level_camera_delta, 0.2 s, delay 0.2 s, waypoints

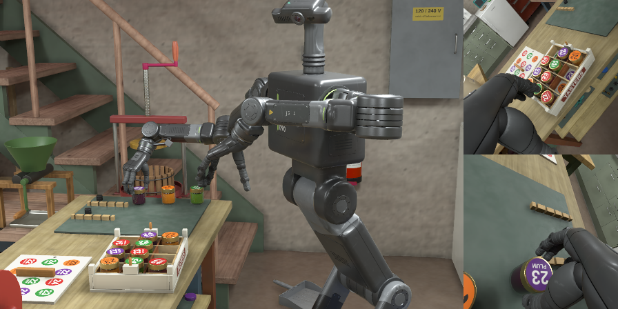R -361 671 2298, 0 100 0, -61 0 -79, 60, tips 15 9 125, 24 84 125, 6 84 125, -10 40 66, -21 39 60. L -22 448 1565, 0 100 0, 87 0 -49, 96, tips 15 12 123, 21 -106 124, 4 -106 125, -13 -107 122, -28 -104 102. Base. Camera 740, 0 23 97, 100 2 0

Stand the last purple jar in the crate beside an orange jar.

R500500500500500500486t500506500i500492500m501492500r500500500l500500500 L500500499501500500500 B500500500
